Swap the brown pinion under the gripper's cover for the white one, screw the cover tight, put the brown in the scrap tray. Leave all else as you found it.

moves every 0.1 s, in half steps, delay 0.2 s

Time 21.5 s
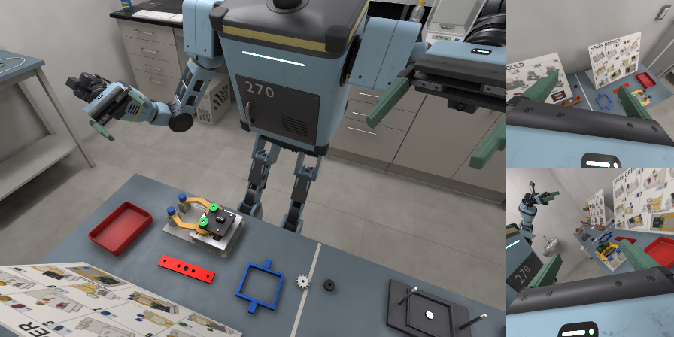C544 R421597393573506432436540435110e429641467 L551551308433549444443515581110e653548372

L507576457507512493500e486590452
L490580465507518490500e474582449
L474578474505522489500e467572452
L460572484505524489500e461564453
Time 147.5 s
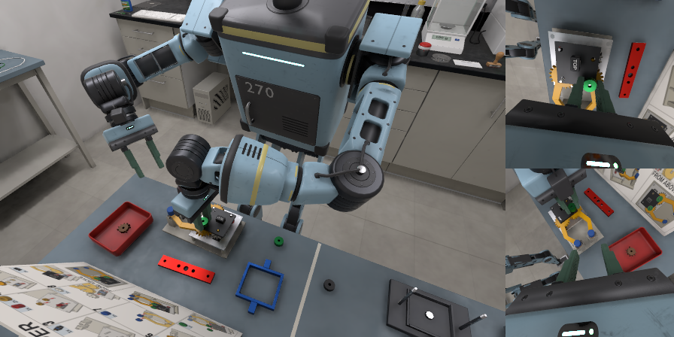C544 R438617367540579454425500434042e393599462 L471640346500600500440500420022e548591337

L500500500500610500500
L500500500500610500500
L500500500500610500500
L500500500499610502500
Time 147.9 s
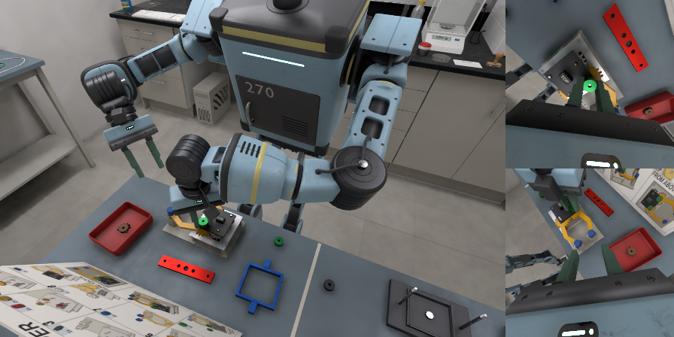C544 R438617367540579454425500434042e393599462 L471640346500600500400501490022e548588336

L500500500499610502500
L500500500500610500500
L500500500500612500500
L500500500500612500500
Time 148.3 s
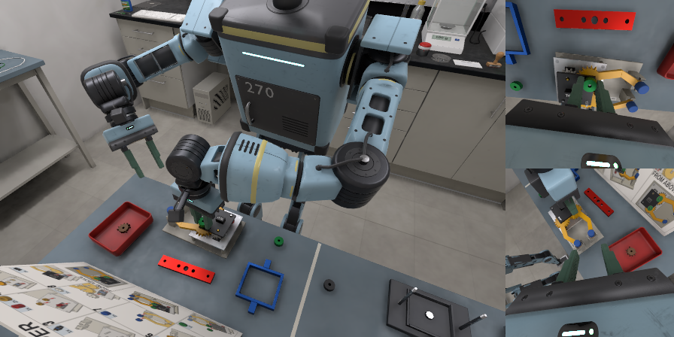C544 R438617367540579454425500434042e393599462 L471640346500600500425500567022e548585335

L500500500500610500500
L500500500499610502500
L500500500499612502500
L500500500500610500500
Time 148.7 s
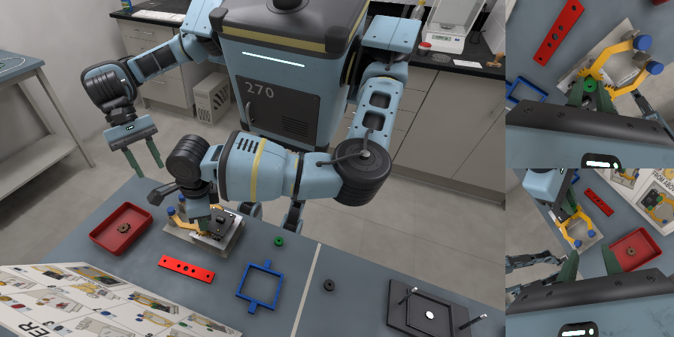C544 R438617367540579454425500434042e393599462 L471640345500600500500500600022e548583334

L500500500498610499500
L500500500498610499500
L500500500500610500500
L500500500500612500500
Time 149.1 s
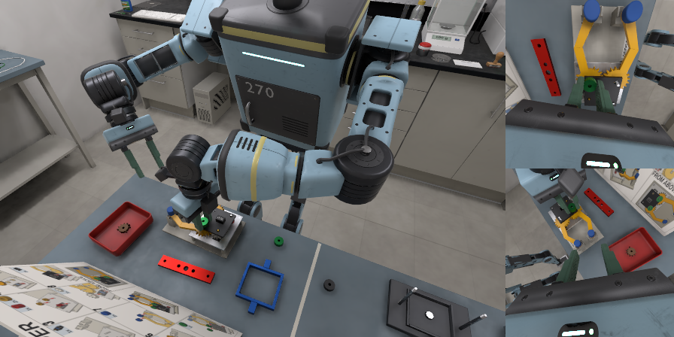C544 R438617367540579454425500434042e393599462 L471640345500600500574500567022e548581334

L500500500500610500500
L500500500500610500500
L500500500500612500500
L500500500500612500500
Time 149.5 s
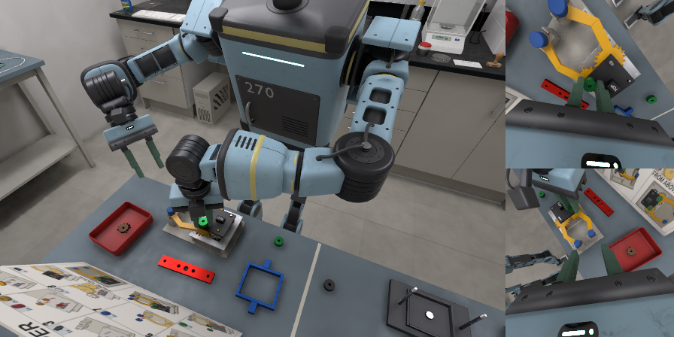C544 R438617367540579454425500434042e393599462 L471640345500600500600500501022e547579334

L500500500500610500500
L500500500499610502500
L500500500499610502500
L500500500500610500500
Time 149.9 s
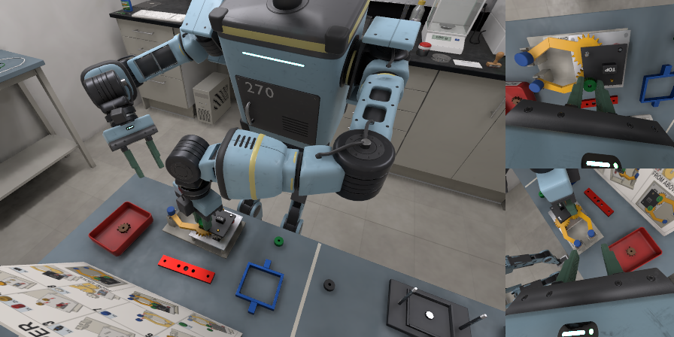C544 R438617367540579454425500434042e393599462 L471640345500600500559500419022e547578334

L500500500498602499510
L500500500498564499506
L500500500500524500500
hold
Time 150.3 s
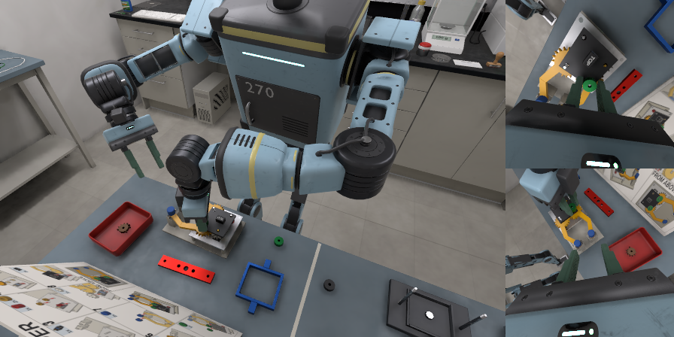C544 R438617367540579454425500434042e393599462 L471640345500600500495500400028e547577334

L500500500500492500500
L500500500500452500500
L500502500500412500500
L500502500500392500500e500498500
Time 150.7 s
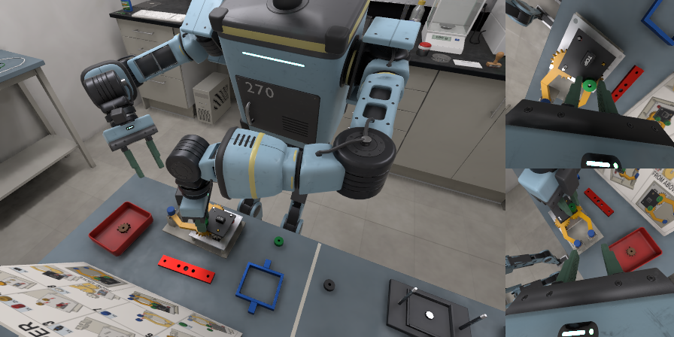C544 R438617367540579454425500434042e393599462 L471640345500600500499500400028e547577334

L500500500500390500500
L500498500500390500500
L500500500502390501500
L500500500500390500500
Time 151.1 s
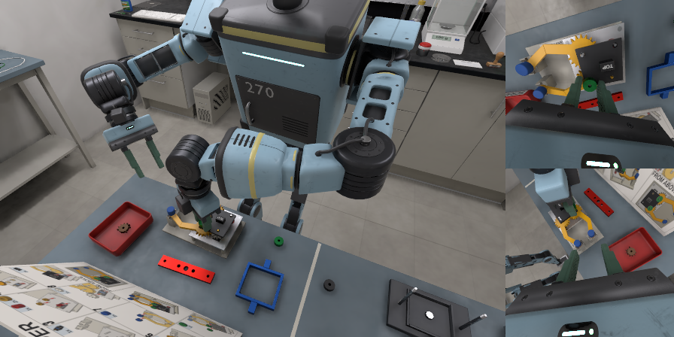C544 R438617367540579454425500434042e393599462 L471640346501600500578499437028e547577334

L500500500500390500500
L500500500500388500500
L501500498500390500500
L500500500500390500500
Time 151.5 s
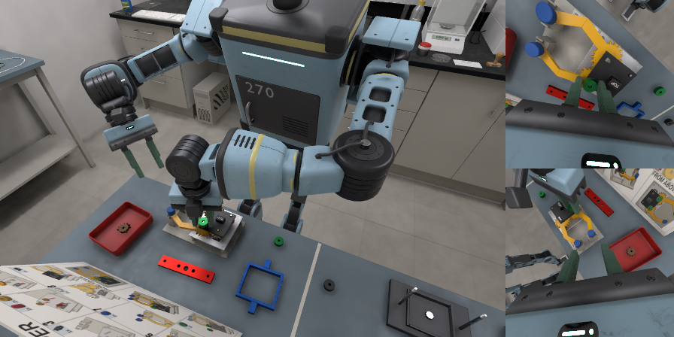C544 R438617367540579454425500434042e393599462 L471640346500600500600500506028e547578334

L500500500500390500500
L500500500499390502500
L500500500499390502500
L500500500500390500500
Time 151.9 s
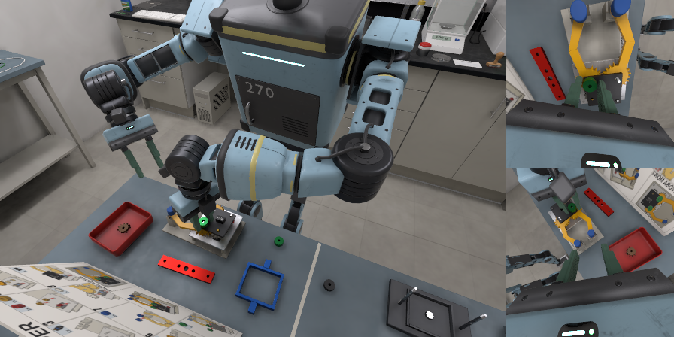C544 R438617367540579454425500434042e393599462 L471640345500600500554500584028e547581334

L500500500502390501500
L500502500500390500500
L500502500500388500500
L499500502500388500500
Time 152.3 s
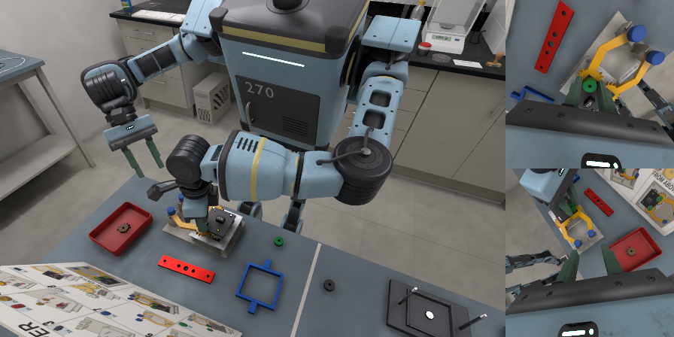C544 R438617367540579454425500434042e393599462 L471640345500600500485500599028e548582334

L500500500500390500500
L500500500500390500500
L500500500500390500500
L500500500500390500500
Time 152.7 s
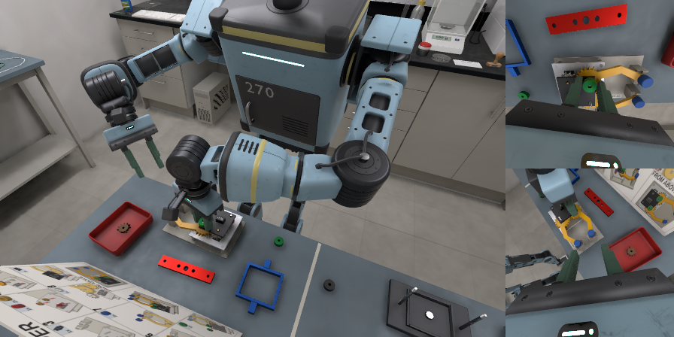C544 R438617367540579454425500434042e393599462 L471640345500600500411500546028e548585335

L500500500500390500500
L500500500500388500500
L500502500500388500500
L500500500500390500500
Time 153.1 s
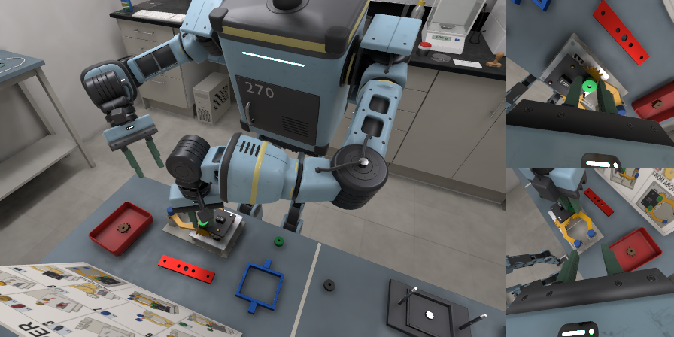C544 R438617367540579454425500434042e393599462 L471640345500600500407500464028e548588336

L500500500500398500500
L500500500500438500500
L499500502500478500500
hold
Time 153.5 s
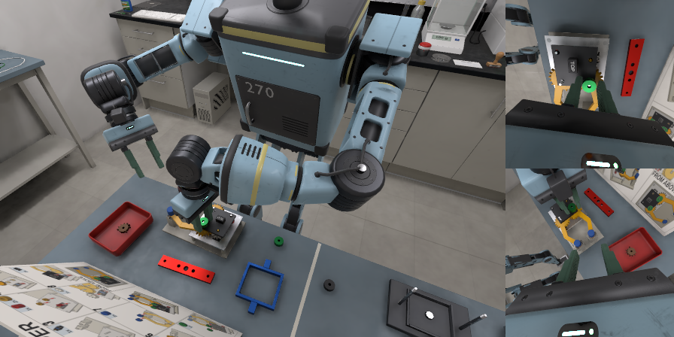C544 R438617367540579454425500434042e393599462 L471640345500600500450500413028e548592337

L500500500
L501500498500500500472
hold
L500500500
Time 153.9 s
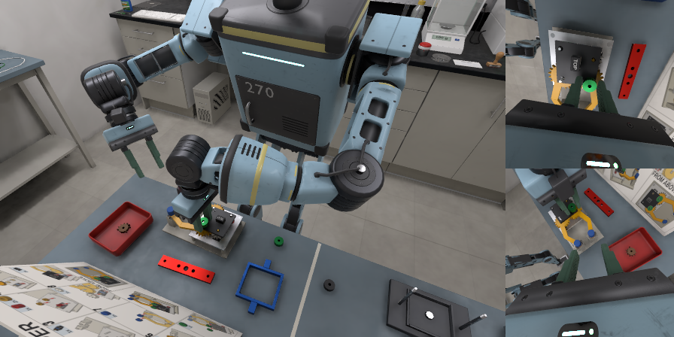C544 R438617367540579454425500434042e393599462 L471640345500600500452500412023e548592337

hold
L500500500500508500500
L500500500500546500500
L500500500500588500500
L500500500500608500500
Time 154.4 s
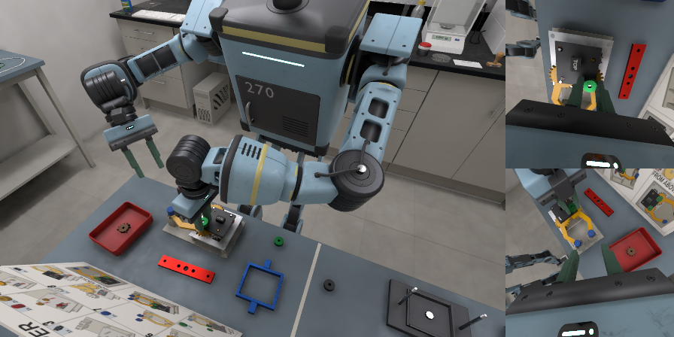C544 R438617367540579454425500434042e393599462 L471640345500600500450500414022e548591337

L500500500500610500500
L500500500500610500500
L500500500500610500500
L500500500500610500500
